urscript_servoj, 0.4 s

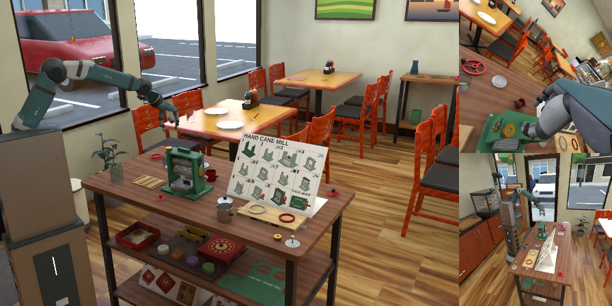R joints 98 25 88 30 -1, -8 -628 304, -1 0 -100, -12 -99 0, 26, tips 15 18 124, 15 75 125, 6 43 74. Torso joints 691. Base. Camera -1616 277 878, 74 -57 -36, -62 -78 -2
servoj([1.7045, 0.4354, 1.5350, 0.5236, -0.0127])
rq_move(185)
set_thumb([0.015, 0.018, 0.124])
set_index([0.015, 0.075, 0.125])
set_middle([0.006, 0.043, 0.074])
set_torso([0.691])
set_base([0.000, 0.000, 0.0000])

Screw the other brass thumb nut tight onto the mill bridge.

servoj([1.7058, 0.4358, 1.5342, 0.5241, -0.0127])
set_middle([0.006, 0.044, 0.074])
set_base([-0.075, 0.000, 0.0128])
